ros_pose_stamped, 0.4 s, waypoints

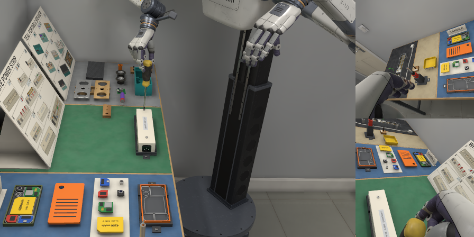R 406 -64 226, -7 27 -96, 96 28 1, 14, tips 15 26 124, 15 67 125, 6 45 63, -10 43 56, -22 41 51. L 428 455 466, 0 0 -100, -100 0 0, 96, tips 15 12 123, 21 -106 124, 4 -106 125, -13 -107 122, -28 -104 102. Base. Camera 1273 1106 846, -58 -65 -49, -78 62 10
right_pose: {position: {x: 0.4058, y: -0.0642, z: 0.2262}, orientation: {x: -0.591, y: -0.794, z: -0.091, w: 0.111}}
right_gripper: {position: 0.0144}
right_thumb: {thumb_x: 0.0149, thumb_y: 0.0265, thumb_z: 0.1240}
right_index: {index_x: 0.0147, index_y: 0.0672, index_z: 0.1251}
right_middle: {middle_x: 0.0064, middle_y: 0.0445, middle_z: 0.0631}
right_ring: {ring_x: -0.0102, ring_y: 0.0429, ring_z: 0.0563}
right_little: {little_x: -0.0223, little_y: 0.0413, little_z: 0.0511}
left_pose: {position: {x: 0.4278, y: 0.4548, z: 0.4663}, orientation: {x: -0.707, y: 0.707, z: 0.000, w: 0.000}}
left_gripper: {position: 0.0960}
left_thumb: {thumb_x: 0.0150, thumb_y: 0.0120, thumb_z: 0.1231}
left_index: {index_x: 0.0211, index_y: -0.1056, index_z: 0.1242}
left_middle: {middle_x: 0.0040, middle_y: -0.1062, middle_z: 0.1253}
left_ring: {ring_x: -0.0126, ring_y: -0.1069, ring_z: 0.1215}
left_little: {little_x: -0.0282, little_y: -0.1044, little_z: 0.1022}
base: {forward: 0.0000, left: 0.0000, turn_left: 0.000}

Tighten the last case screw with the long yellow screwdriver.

right_pose: {position: {x: 0.4060, y: -0.0637, z: 0.2242}, orientation: {x: -0.766, y: -0.627, z: -0.111, w: 0.085}}
right_gripper: {position: 0.0014}
right_thumb: {thumb_x: 0.0169, thumb_y: 0.0512, thumb_z: 0.1161}
right_index: {index_x: 0.0188, index_y: 0.0438, index_z: 0.1170}
right_middle: {middle_x: 0.0063, middle_y: 0.0447, middle_z: 0.0637}
right_ring: {ring_x: -0.0103, ring_y: 0.0423, ring_z: 0.0569}
right_little: {little_x: -0.0216, little_y: 0.0414, little_z: 0.0517}
left_pose: {position: {x: 0.4284, y: 0.4550, z: 0.4661}, orientation: {x: -0.707, y: 0.707, z: 0.000, w: 0.000}}
base: {forward: 0.0003, left: 0.0005, turn_left: 0.000}
